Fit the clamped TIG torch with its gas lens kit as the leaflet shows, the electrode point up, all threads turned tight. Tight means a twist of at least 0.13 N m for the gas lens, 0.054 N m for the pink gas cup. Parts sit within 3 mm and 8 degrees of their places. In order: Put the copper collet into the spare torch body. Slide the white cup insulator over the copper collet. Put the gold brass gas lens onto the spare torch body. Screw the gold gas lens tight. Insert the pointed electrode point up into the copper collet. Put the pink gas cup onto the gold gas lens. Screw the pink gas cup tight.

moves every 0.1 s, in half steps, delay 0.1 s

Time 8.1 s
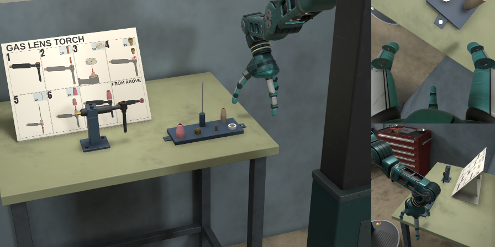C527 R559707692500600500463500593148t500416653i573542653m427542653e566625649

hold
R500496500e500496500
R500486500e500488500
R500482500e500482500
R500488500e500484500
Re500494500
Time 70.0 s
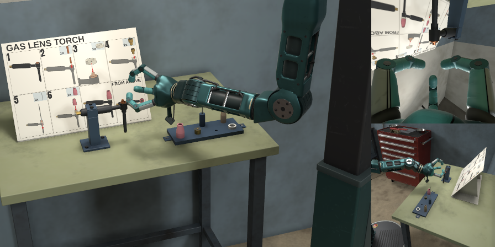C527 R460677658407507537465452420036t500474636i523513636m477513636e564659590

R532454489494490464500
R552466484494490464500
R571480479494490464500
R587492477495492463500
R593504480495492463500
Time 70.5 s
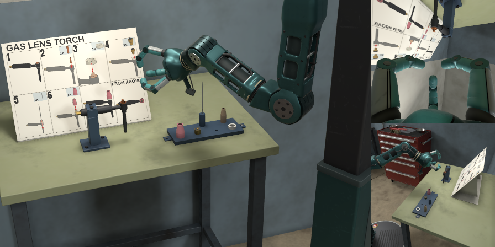C527 R471667654412540528457460419036t500473636i523513637m477513636e565659589

R592512484494492464500
R587524494494492464500
R579536506495492462500
R573546514495492462500
R569550520494494464500
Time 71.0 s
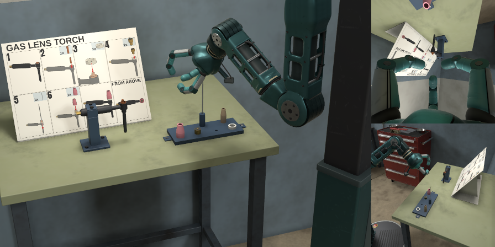C527 R496672650429568518451471417036t500473636i523513637m477513636e569659585

R564554524494494464500
R561556527495492462500
R558560531495492462500
R556564533494494464500
R553566536494494464500
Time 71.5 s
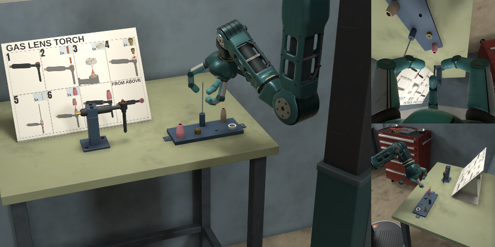C527 R515689658459591508450485415036t500473636i523513637m477513636e566659589

R553568536495492463500
R549566538496492465500
R546564535495494468500
R538554529496496472500
R528540524499496479500
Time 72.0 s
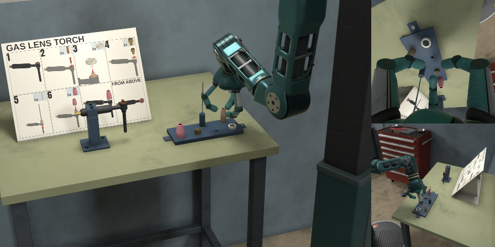C527 R529706667486599501452495412036t500473636i523513637m477513636e562659595

R519526517499496485500
R512516509499498492500
R506510504501500496500
R503506503501500496500
R501504502
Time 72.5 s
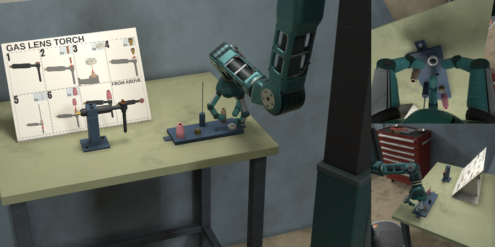C527 R534713671499600500454499411036t500473636i523513637m477513636e560658598

hold
hold
hold
hold
R500510500t500502500i498499499m502499499
R501520502t500504499i495497498m505497498
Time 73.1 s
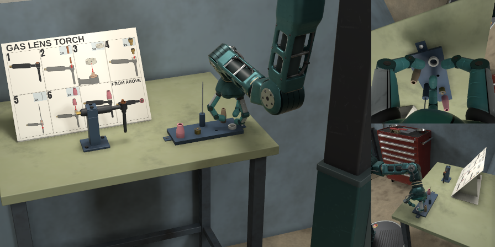C527 R534714671500600500454500411036t500473636i523513637m477513636e560658599

R501524502t500501500i498499499m502499499
R500524500i501500501m500500501
R500520500m498501501
R502514499
R500508500
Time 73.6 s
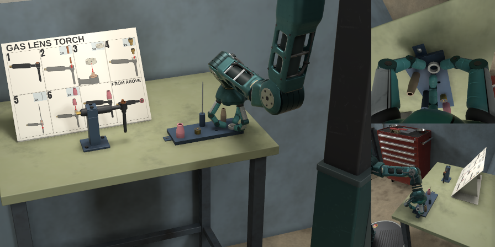C527 R534720671500600500454500411033t500475636i522512636m479512636e560658599

R500506500
R500506500
Rt500500501
Rm499500501
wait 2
R499504498t500505501i496498501m504498501
R501502497
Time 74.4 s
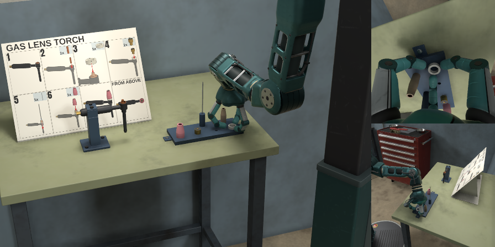C527 R535720671500600500454500411033t500475636i522513636m478512636e560658599

R501502497t500504500i496498500
Rt500503500i496497500m504497500
Rt500503500i496497500m504497500
Rt500503500i496498500m504497500
Rt500499499i499499499m501499499
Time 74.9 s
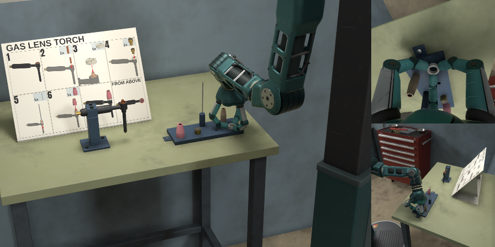C527 R535720671500600500454500411022t500481637i517510637m483510637e560658599

Rt500501498i496498497m504498497
Rt500503497i495497496m505497496
Rt500503498
hold
R500498500
R500486500
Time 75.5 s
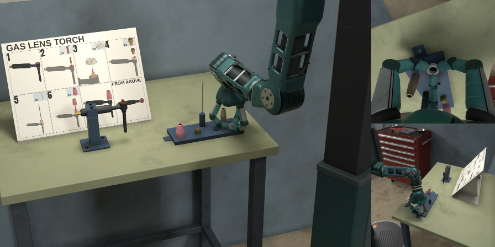C527 R535720671500600500454500411020t500481635i516509636m484509636e560658599

R497470499
R492452494500496500500
R483436487500490500500
R467424478500482500500
R455420469500476500500
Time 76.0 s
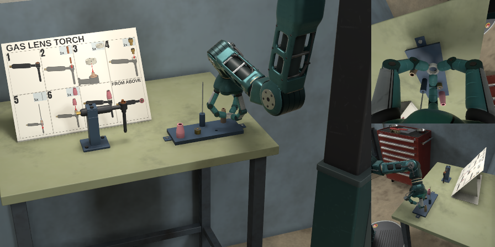C527 R532708669500600500459500409020t500481635i516509636m484509636e560658598

R449418465498474501500
R446418466498474501500
R442422468498472501500
R436426470498470501500
R426440476500466500500
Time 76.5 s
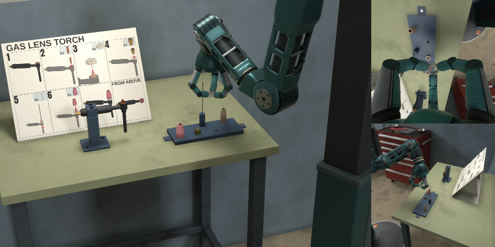C527 R517686660500600500484500401020t500481635i516509636m484509636e556658599

R415454481500464500500
R409468488498466501500
R404480494498466501500
R400492499498464501500
R398502505500464500500
